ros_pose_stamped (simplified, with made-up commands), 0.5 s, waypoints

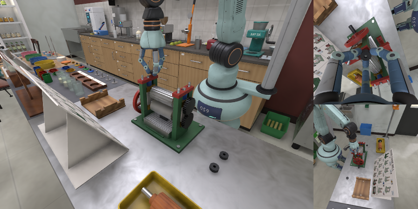R 341 -134 228, -1 0 -100, -46 89 0, 23, tips 0 -20 147, 17 10 146, -17 10 147. Base. Camera 751 278 424, -61 -59 -52, -69 72 -1
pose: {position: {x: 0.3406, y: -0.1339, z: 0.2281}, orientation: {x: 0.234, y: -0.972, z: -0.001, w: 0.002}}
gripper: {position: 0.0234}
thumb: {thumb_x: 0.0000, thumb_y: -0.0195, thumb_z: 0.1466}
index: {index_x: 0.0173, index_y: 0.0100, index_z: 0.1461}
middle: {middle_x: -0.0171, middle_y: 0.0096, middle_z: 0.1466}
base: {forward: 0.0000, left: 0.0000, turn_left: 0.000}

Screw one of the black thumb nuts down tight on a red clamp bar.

pose: {position: {x: 0.3407, y: -0.1339, z: 0.2276}, orientation: {x: -0.256, y: -0.967, z: -0.002, w: 0.002}}
gripper: {position: 0.0077}
thumb: {thumb_x: 0.0000, thumb_y: -0.0088, thumb_z: 0.1419}
index: {index_x: 0.0046, index_y: 0.0022, index_z: 0.1393}
middle: {middle_x: -0.0039, middle_y: 0.0021, middle_z: 0.1398}
base: {forward: 0.0000, left: -0.0002, turn_left: 0.000}
